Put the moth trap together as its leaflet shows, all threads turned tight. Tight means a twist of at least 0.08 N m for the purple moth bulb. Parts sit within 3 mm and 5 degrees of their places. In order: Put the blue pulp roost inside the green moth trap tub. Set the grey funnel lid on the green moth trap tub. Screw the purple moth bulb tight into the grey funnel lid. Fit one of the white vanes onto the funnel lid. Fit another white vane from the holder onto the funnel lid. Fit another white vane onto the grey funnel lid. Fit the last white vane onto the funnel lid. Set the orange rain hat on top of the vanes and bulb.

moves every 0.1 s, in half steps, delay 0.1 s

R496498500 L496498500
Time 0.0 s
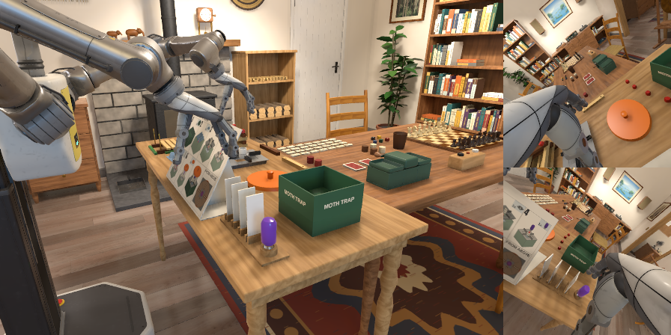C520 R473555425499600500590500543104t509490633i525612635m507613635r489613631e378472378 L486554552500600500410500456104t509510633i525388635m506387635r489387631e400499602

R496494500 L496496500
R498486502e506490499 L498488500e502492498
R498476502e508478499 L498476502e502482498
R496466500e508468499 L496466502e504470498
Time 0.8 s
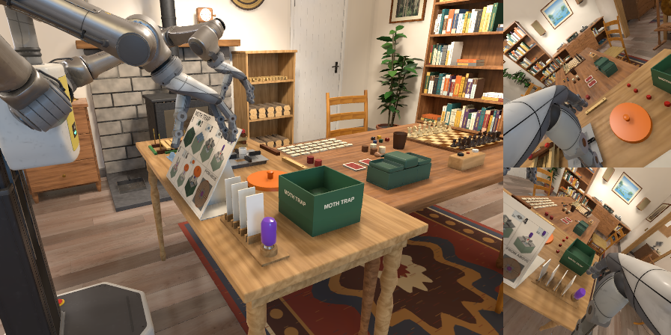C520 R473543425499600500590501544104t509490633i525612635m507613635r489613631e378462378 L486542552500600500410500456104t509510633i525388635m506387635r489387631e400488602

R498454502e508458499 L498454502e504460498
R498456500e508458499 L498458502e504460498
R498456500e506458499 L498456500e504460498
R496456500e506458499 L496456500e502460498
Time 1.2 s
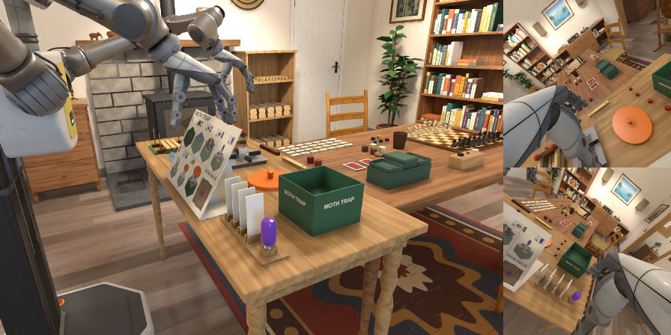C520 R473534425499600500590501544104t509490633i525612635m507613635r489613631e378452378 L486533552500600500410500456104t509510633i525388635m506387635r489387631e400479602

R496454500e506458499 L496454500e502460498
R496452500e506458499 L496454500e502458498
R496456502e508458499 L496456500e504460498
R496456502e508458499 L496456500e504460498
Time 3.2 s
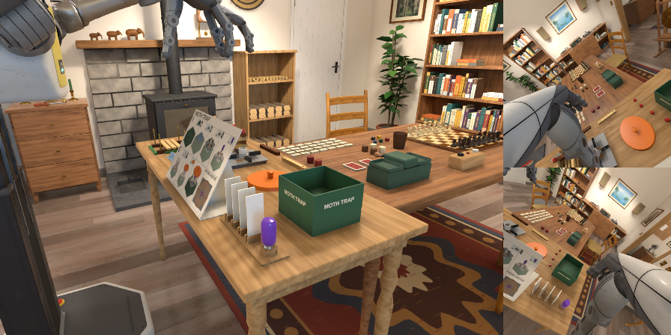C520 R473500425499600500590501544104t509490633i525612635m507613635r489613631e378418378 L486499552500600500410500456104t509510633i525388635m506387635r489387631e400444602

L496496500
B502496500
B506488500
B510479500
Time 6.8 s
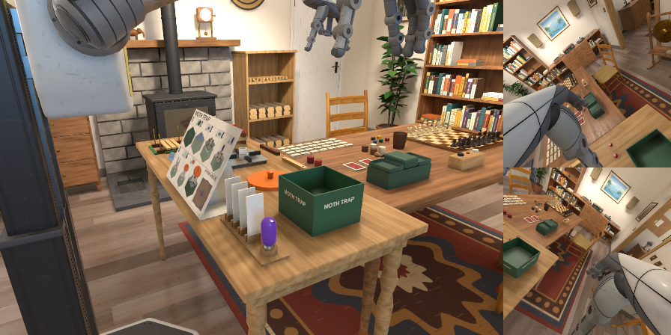C520 R542500369499600500590501544104t509490633i525612635m507613635r489613631e447418322 L555499496500600500410500456104t509510633i526388635m506387635r490457572e469444547

L457516538500488500500t501491501i500508501m500508500
L437530557498480500500t502490500i500509500m500510500
L422542571498472500500t502491499m500510500
L414552579500468500500t501491500m500511500
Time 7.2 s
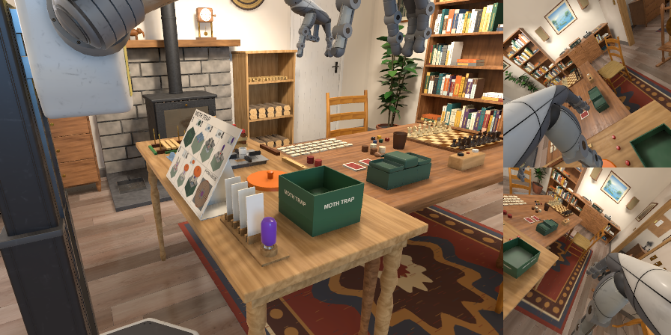C520 R542500370499600500590501544104t509490633i525612635m507613635r489613631e447417322 L543505506500600499417500445082t511498634i526400637m506398635r489457572e462445557

L411556582500466502500t501491500i500502498m500511500
L410554580500468502500t502490500i500506499m500511500
L410554580500466502500t502490500i500509500m500511500
L411556582502466502500t502490500i500510500m500511500
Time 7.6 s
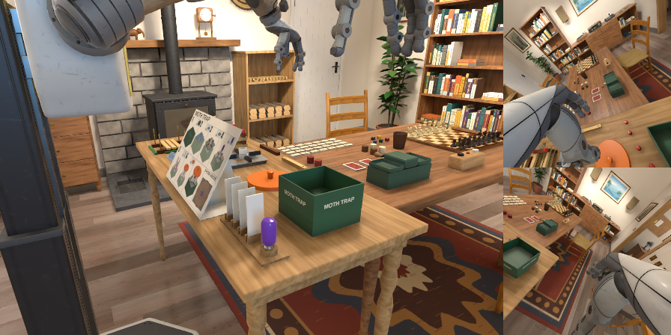C520 R542500370499600500590501544104t509490633i525612635m507613635r489613631e447418322 L525517523501600499432500427061t513486634i526406635m506412635r489457572e451447569

L411556582502466502500t502490500i500511500m500511500
L411556582500466502500t501492500i500511500m500505500
L411556582500466502500t500498500i500511500m500504500
L411556584500466502500t500498500i500505500
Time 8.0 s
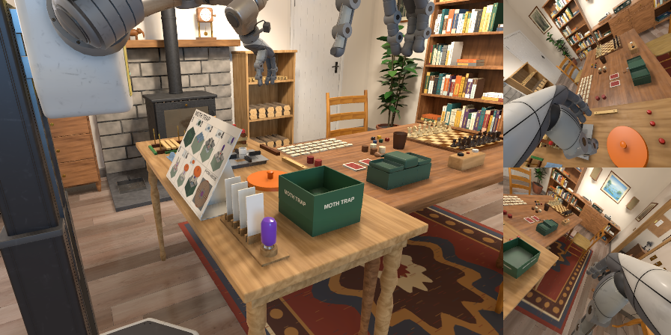C520 R542500370499600500590501544104t509490633i525612635m507613635r489613631e447418322 L510527537501600499449499414041t514477634i526418635m506422635r489457572e442451577

L411556584500466502500t500501500i500501500m500501500
L411556582500466502500t500492499i500503500m500505499r500500498
L410554580502468502500t500499500i500502500m501500500r500500499
L410556580502468502500t500496499i500503499m500502499e434518530
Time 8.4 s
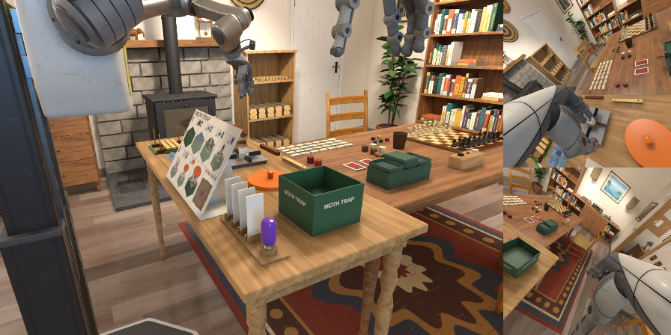C520 R542500370499600500590501544104t509490633i525612635m507613635r489613631e447418322 L491539554501600499471499404034t515474634i526423635m506425635r489457571e428456586

L411556582500466500500t500502501i500499500m500498501r500500501
L412554580500466500500i500499500m500499500
L410554580500466502500
L410554580500468502500t500501500
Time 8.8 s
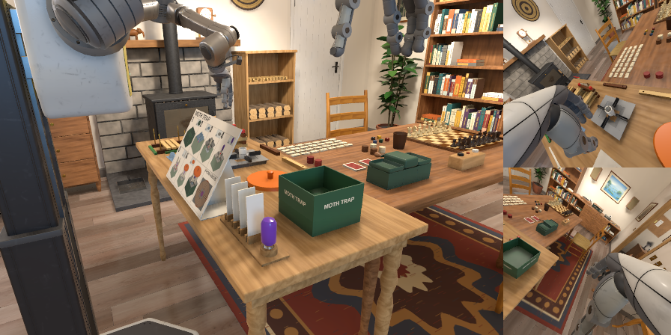C520 R542500370499600500590500544104t509490633i525612635m507613635r489613631e447418322 L471552573501600499498499400035t514475634i526423635m507424635r489457571e409462593

L412556582502468502500
L412556580502466500500
L412554580500466500500
L412554578500466500500
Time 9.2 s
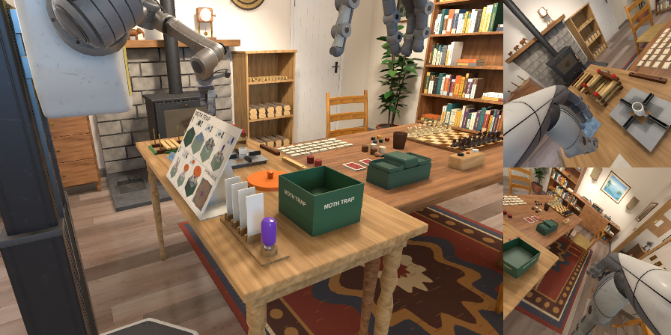C520 R542500370499600500590501544104t509490633i525612635m507613635r489613631e448418322 L453564589500600499522499402036t514475634i526423635m507424635r489457571e394466595

L412554580500466500500e450506502
L412556580502462500500
L414556579502458500500
L414558575500458502500
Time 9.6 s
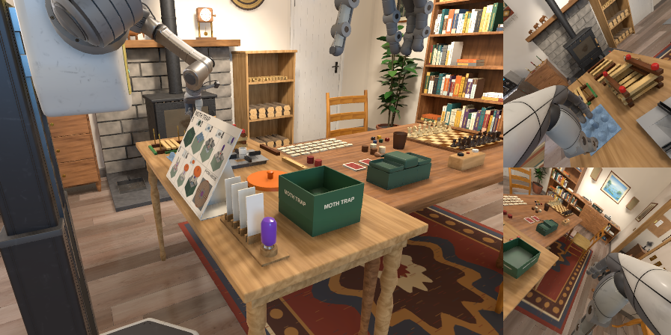C520 R541500370499600500590501544104t509490633i525612635m507613635r489613631e448417322 L434576606500600500547499412036t514475634i526423635m507424635r489457571e384468595

L416558575500460500500
L425566566502472500500
L440574553502486500500
L462568531500494500500
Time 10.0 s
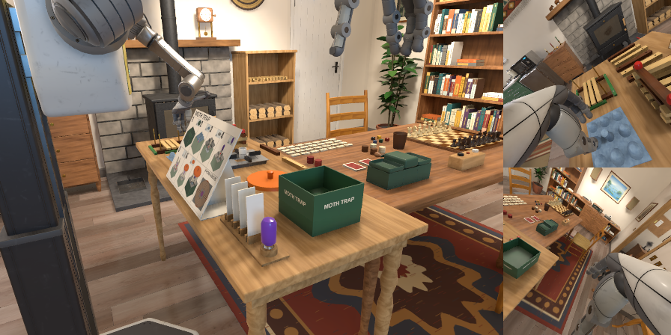C520 R541500370499600500590500544104t509490633i525612635m507613635r489613631e448417322 L419591620500600499565500424036t514475634i526423635m507424635r489457571e381474596

L485552511
L498530498
L500512496
L500500498502500500500
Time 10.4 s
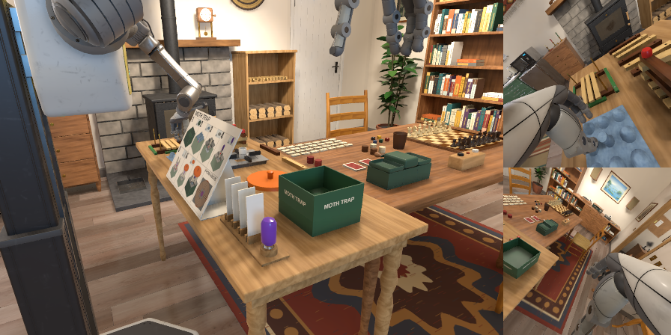C520 R542500370499600500590501544104t509490633i525612635m507613635r489613631e448417322 L417599622500600499566499425036t514475634i526423635m507424635r489457571e384479596

hold
hold
hold
hold
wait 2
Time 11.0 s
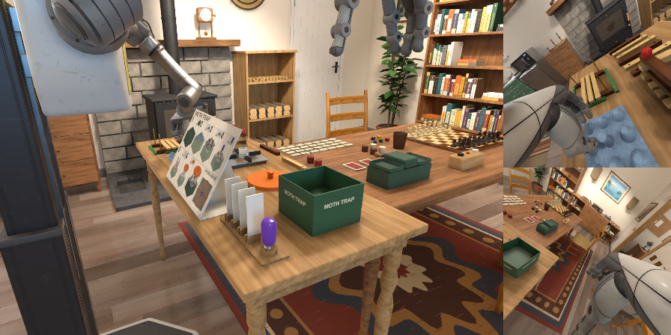C520 R542500370499600500590501544104t509490633i525612635m507613635r489613631e448417322 L417599622500600500566500425036t514475634i526423635m507424635r489457571e384479596

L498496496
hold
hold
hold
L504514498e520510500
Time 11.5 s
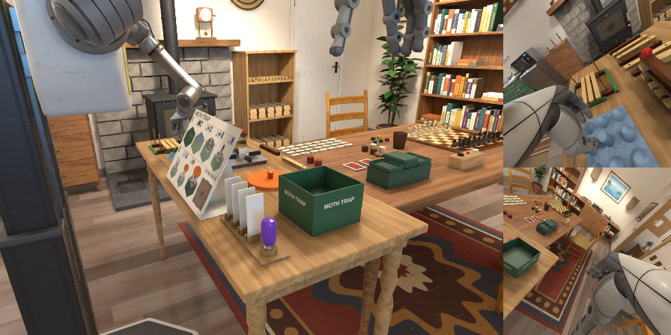C520 R541500370499600500590501544104t509490633i525612635m507613635r489613631e448417322 L417598621500600500566500425036t514475634i526423635m507424635r489457571e384479596

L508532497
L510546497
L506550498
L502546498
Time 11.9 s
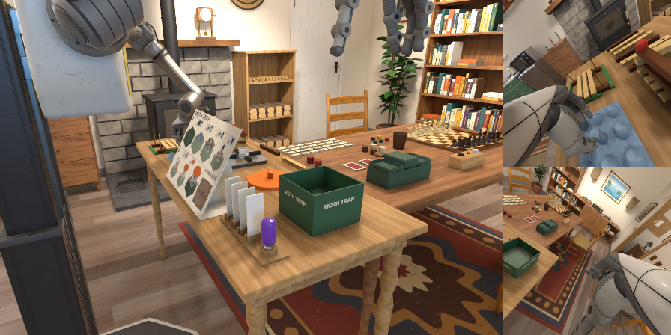C520 R542500370499600500590501544104t509490633i525612635m507613635r489613631e448418322 L419607621500600500566500425036t514475634i526423635m507424635r489457571e389485596

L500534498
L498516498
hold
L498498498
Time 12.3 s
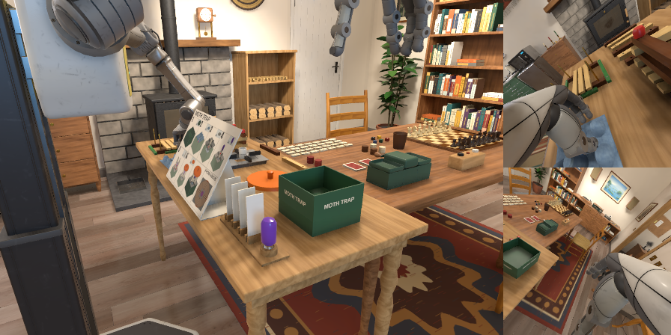C520 R541500370499600500590501544104t509490633i525612635m507613635r489613631e448418322 L419612621500600500566500425036t514475634i526423635m507424635r489457571e391489596

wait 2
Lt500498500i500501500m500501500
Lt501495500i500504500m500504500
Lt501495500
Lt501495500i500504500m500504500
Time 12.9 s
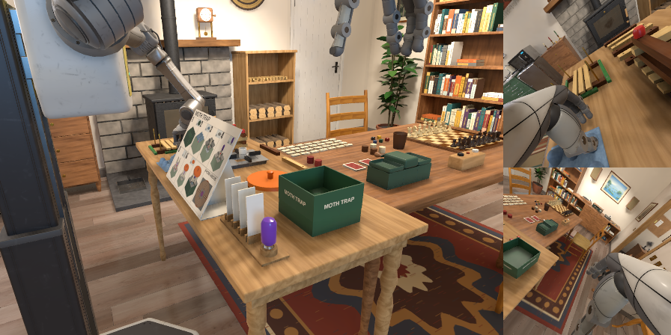C520 R541500370499600500590501544104t509490633i525612635m507613635r489613631e448418322 L419612621500600500566500425031t515472634i526425635m507426635r489457571e391489596

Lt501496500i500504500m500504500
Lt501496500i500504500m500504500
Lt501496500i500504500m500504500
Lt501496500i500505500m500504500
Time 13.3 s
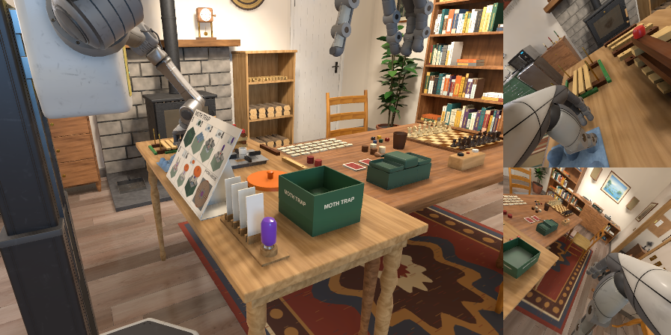C520 R541500370499600500590501544104t509490633i525612635m507613635r489613631e448418322 L419612621500600500566500425021t516467634i526430635m507431635r489457571e391489596

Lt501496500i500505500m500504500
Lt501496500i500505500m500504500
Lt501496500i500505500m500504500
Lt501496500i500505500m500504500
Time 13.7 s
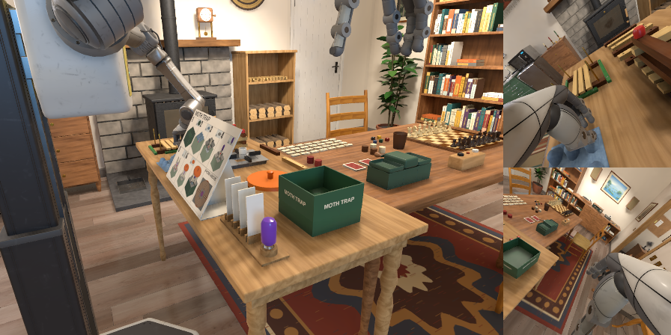C520 R541500370499600500590501544104t509490633i525612635m507613635r489613631e448418322 L419612621500600500566500425012t516463634i526435635m507435635r489457571e391489596

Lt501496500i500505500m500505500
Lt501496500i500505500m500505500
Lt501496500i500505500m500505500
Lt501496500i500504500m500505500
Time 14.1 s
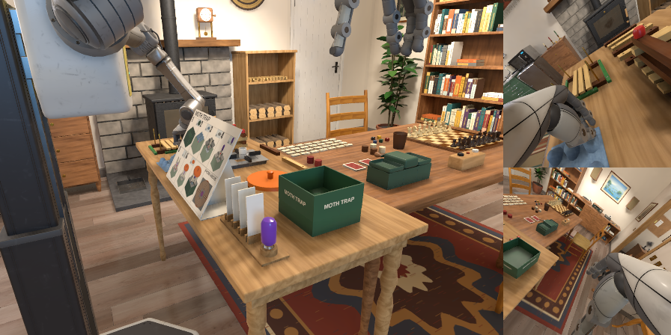C520 R541500370499600500590501544104t509490633i525612635m507613635r489613631e448418322 L419612621500600500566500425000t517458634i526442636m507441635r489457571e391489596

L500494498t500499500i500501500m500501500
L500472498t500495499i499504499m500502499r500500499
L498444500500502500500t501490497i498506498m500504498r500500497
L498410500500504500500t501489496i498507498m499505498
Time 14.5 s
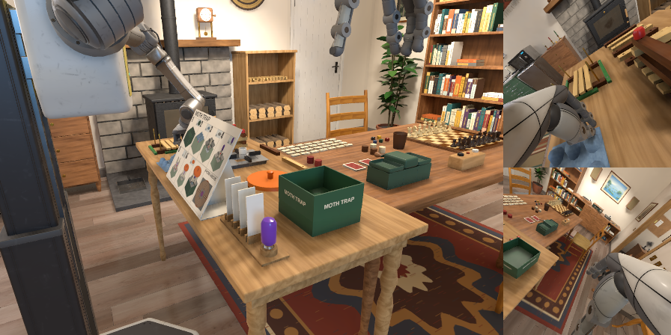C520 R542500370499600500590501544104t509490633i525612635m507613635r489613631e448418322 L419608621500600500566500424000t518455634i526444636m507444635r489457571e389485596

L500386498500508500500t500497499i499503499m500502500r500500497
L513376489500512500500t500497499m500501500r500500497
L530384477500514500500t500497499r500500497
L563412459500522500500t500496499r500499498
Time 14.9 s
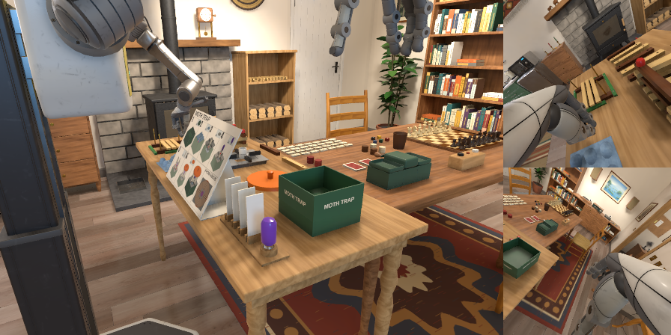C520 R541500370499600500590501544104t509490633i525612635m507613635r489613631e448418322 L421585620500600500560500420000t518455634i525445636m507446635r489457567e379470595

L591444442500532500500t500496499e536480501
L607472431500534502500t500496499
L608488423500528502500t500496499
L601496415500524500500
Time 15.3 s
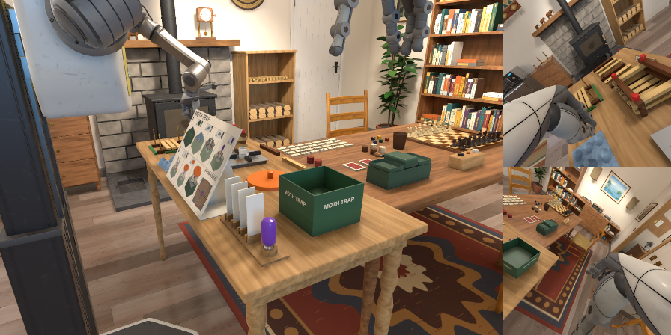C520 R542500370499600500590501544104t509490633i525612635m507613635r489613631e448418322 L440575608500600501543501410000t518455634i525445636m507446635r489456565e389469596

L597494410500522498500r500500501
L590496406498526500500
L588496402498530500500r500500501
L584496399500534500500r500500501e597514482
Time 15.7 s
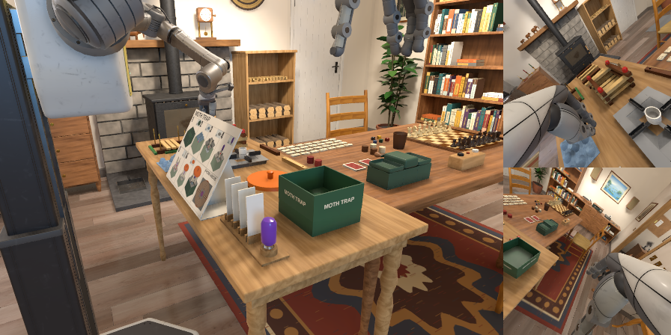C520 R542500370499600500590501544104t509490633i525612635m507613635r489613631e448418322 L458574592500600500529500404000t518455635i525445636m507446635r489456566e403472595

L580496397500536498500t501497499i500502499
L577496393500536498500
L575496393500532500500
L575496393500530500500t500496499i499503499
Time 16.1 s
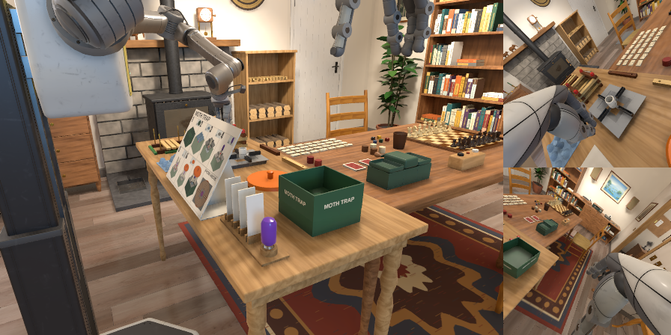C520 R542500370499600500590501544104t509490633i525612635m507613635r489613631e448418322 L475574571500600500504500400000t518455634i526444636m507446635r489456567e422475591

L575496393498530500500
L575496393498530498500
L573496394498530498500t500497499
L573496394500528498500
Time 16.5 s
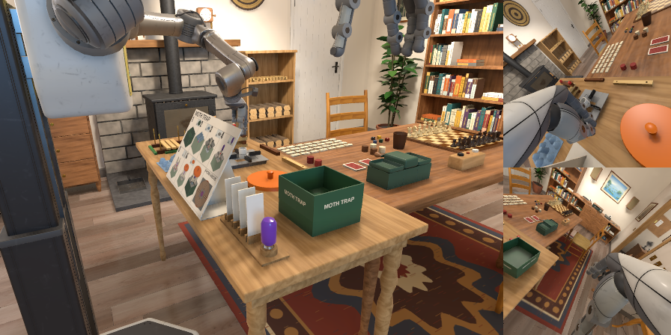C520 R542500370499600500590501544104t509490633i525612635m507613635r489613631e447418322 L494573546500600500479500402000t518455635i526444636m507446635r489456567e447480578

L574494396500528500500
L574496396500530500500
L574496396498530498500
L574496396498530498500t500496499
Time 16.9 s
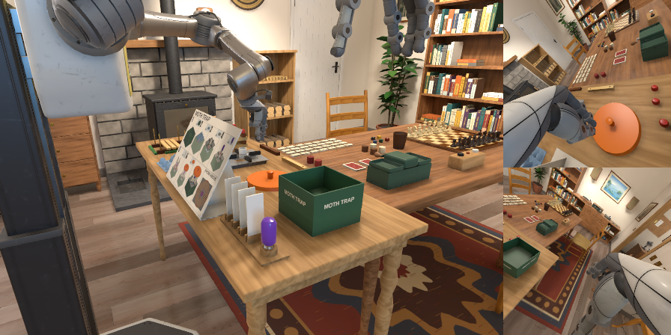C520 R542500370499600500590501544104t509490633i525612635m507613635r489613631e447418322 L510573524499600501459500409000t518455634i526444636m507446635r489456567e463482564

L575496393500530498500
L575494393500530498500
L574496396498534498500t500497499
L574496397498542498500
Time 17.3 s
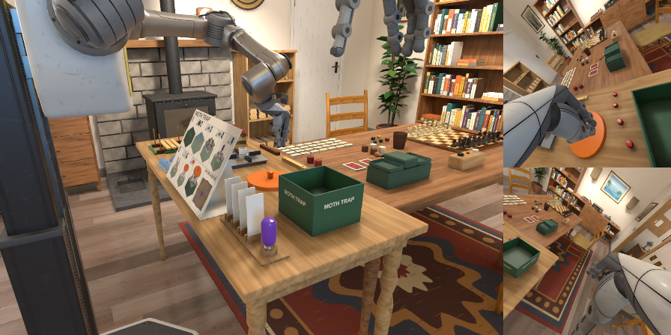C520 R542500370499600500590501544104t509490633i525612635m507613635r489613631e447417322 L526572501499600501441500419000t518455635i526444636m507446635r489456567e475483547

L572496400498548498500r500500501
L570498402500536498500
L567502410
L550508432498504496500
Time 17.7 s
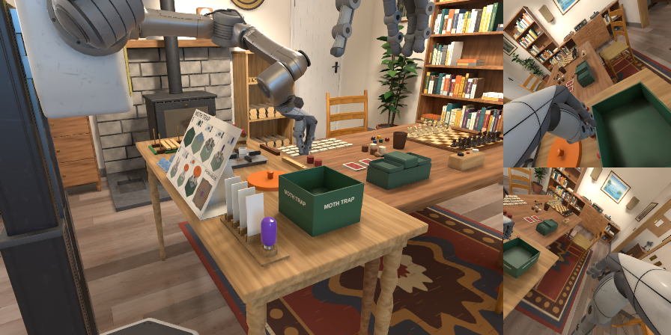C520 R542500370499600500590501544104t509490633i525612635m507613635r489613631e447417323 L542572480499600501421500438000t518455635i526444636m507446635r489456568e483485529

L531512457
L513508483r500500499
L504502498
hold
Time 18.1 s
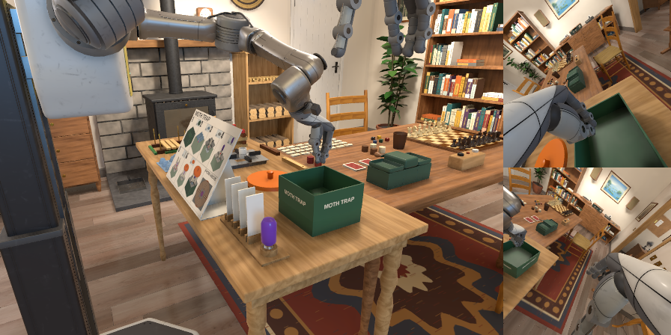C520 R542500369499600500590501544104t509490633i525612635m507613635r489613631e447417323 L548574472500600500421500439000t518455635i526444636m507446635r489456567e484487523

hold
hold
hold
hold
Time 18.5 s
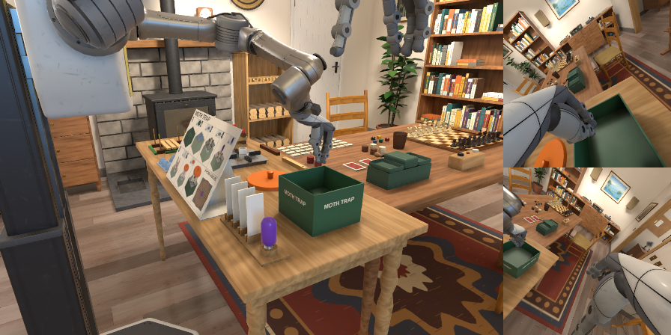C520 R542500370499600500590501544104t509490633i525612635m507613635r489613631e447417322 L548574472500600500421500439000t518455635i526444636m507446635r489456567e484488523

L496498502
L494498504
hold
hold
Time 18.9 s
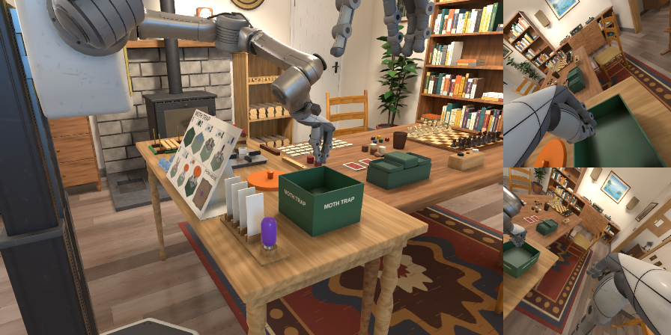C520 R542500370499600500590501544104t509490633i525612635m507613635r489613631e447417323 L548574472500600500421500439000t518455635i526444636m507446635r489456567e484487524

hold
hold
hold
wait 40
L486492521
